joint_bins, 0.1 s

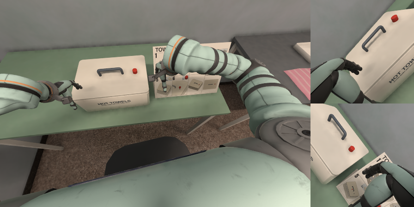R joints 59 46 -44 137 104 -140 132, 392 -111 1038, -10 -1 -100, 99 6 -10, 81, tips 13 -10 103, 18 89 104, 3 89 105. L joints 51 84 -53 139 73 -82 95, 410 245 1003, -2 0 -100, -100 8 2, 81, tips 13 10 103, 18 -89 104, 3 -89 105. Torso joints 295. Base. Camera 111 -15 1404, 44 -12 -89, -22 -97 2

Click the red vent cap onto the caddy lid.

126 126 130 125 126 129 124 255 128 128 128 128 128 128 128 128 128 129 126 127 125 129 128 126 255 128 128 128 128 128 128 128 128 128 128 114 128 128
